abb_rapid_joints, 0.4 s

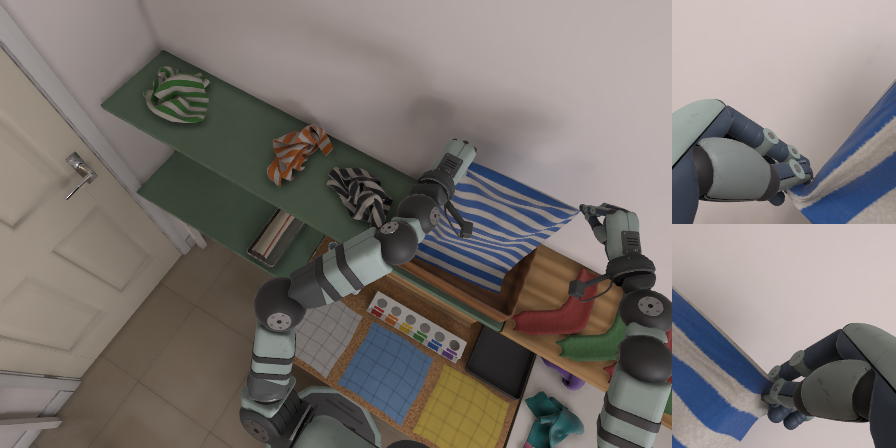R joints 139 25 70 53 28 -19 -57, 673 -120 811, 62 40 -67, 61 29 74, 0, tips 14 43 104, 20 48 107, 4 34 102, -11 38 102. L joints 150 17 62 63 46 5 -37, 658 128 813, 73 -7 -68, -68 -2 -73, 0, tips 16 -38 105, 18 -45 106, 3 -37 105, -10 -38 102. Torso joints 837. Base. Camera 130 147 1431, 39 17 -91, 52 -85 6
T_ROB_R: MoveAbsJ [139.0,25.4,70.5,52.9,28.2,-19.3,-56.8], vmax, fine, tool0;
T_ROB_R: g_MoveTo 0.0;
T_ROB_R: Set_thumb [13.9,43.0,103.6];
T_ROB_R: Set_index [19.6,47.8,107.1];
T_ROB_R: Set_middle [3.7,33.6,101.9];
T_ROB_R: Set_ring [-10.6,38.4,102.4];
T_ROB_L: MoveAbsJ [149.9,17.1,61.5,63.1,46.4,4.6,-37.2], vmax, fine, tool0;
T_ROB_L: g_MoveTo 0.0;
T_ROB_L: Set_thumb [16.4,-38.5,104.5];
T_ROB_L: Set_index [18.3,-45.0,106.4];
T_ROB_L: Set_middle [3.1,-36.8,104.9];
T_ROB_L: Set_ring [-10.4,-38.1,102.1];
Set_torso [837.0];
Set_base [0.0,0.0,0.0];

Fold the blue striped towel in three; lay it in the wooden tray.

T_ROB_R: MoveAbsJ [135.1,24.1,70.0,49.9,25.1,-19.3,-57.9], vmax, fine, tool0;
T_ROB_R: Set_thumb [16.9,70.3,87.8];
T_ROB_R: Set_index [15.0,22.1,95.0];
T_ROB_R: Set_middle [4.1,31.0,99.5];
T_ROB_R: Set_ring [-10.6,38.6,102.4];
T_ROB_L: MoveAbsJ [145.7,17.1,62.5,61.6,44.3,7.0,-39.2], vmax, fine, tool0;
T_ROB_L: Set_thumb [17.3,-67.9,87.8];
T_ROB_L: Set_index [15.8,-23.4,96.6];
T_ROB_L: Set_middle [4.5,-29.2,99.7];
T_ROB_L: Set_ring [-10.4,-38.2,102.2];
Set_base [0.0,0.2,0.0];
